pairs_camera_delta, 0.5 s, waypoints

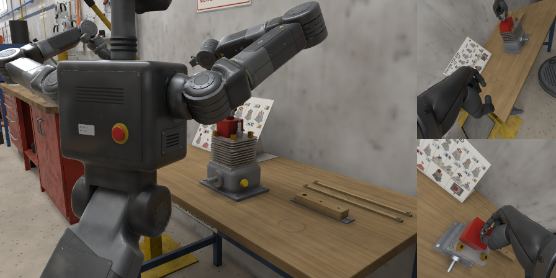R 73 -92 1200, 0 97 24, 75 -16 64, 4, tips 15 34 123, 16 61 125, 7 44 72, -10 40 64, -21 39 58. L -362 -221 1386, 0 97 24, -100 2 -7, 12, tips 17 -28 106, 17 -67 108, 6 -43 74, -10 -40 66, -21 -39 59. Base. Camera 1233, -1 -97 -24

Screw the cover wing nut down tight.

R: position x=-1 y=-1 z=+0 rotation rx=+0.5 ry=+66.6 rz=+16.4 grip=-4 thumb thumb_x=+2 thumb_y=+11 thumb_z=-3 index index_x=+2 index_y=-15 index_z=-5 middle middle_x=+0 middle_y=+0 middle_z=-6 ring ring_x=+0 ring_y=+0 ring_z=-6 little little_x=+0 little_y=+1 little_z=-5 | L: position x=+0 y=+0 z=-1 rotation rx=+0.1 ry=+0.0 rz=+0.0 grip=+1 thumb thumb_x=+0 thumb_y=+0 thumb_z=+0 index index_x=+0 index_y=+1 index_z=+0 middle middle_x=+0 middle_y=+0 middle_z=+0 ring ring_x=+0 ring_y=+0 ring_z=-1 little little_x=+0 little_y=+0 little_z=+0 | base forward=+0 left=+0 turn_left=+0.0
